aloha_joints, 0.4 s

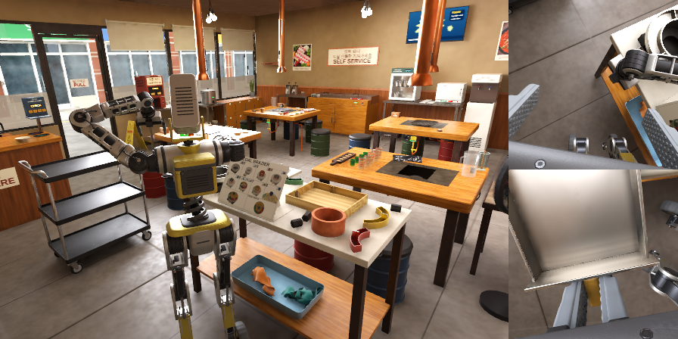R joints 86 7 -113 80 -90 66 -51, 440 4 28, 0 0 -100, -82 -57 0, 14. L joints 152 48 -96 124 119 -89 67, 320 139 457, 49 -9 -87, -17 -98 0, 110. Torso joints 471. Base. Camera -1380 190 798, 89 -32 -33, -34 -94 -3
[2.647, 0.839, -1.671, 2.163, 2.078, -1.546, 1.166, 1.00, 1.496, 0.128, -1.976, 1.395, -1.576, 1.152, -0.891, 0.12, 0.471, 0.000, 0.000, 0.000]

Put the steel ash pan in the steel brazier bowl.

[2.647, 0.840, -1.671, 2.164, 2.078, -1.546, 1.166, 1.00, 1.500, 0.136, -1.978, 1.396, -1.576, 1.155, -0.897, 0.00, 0.471, 0.000, 0.000, 0.000]
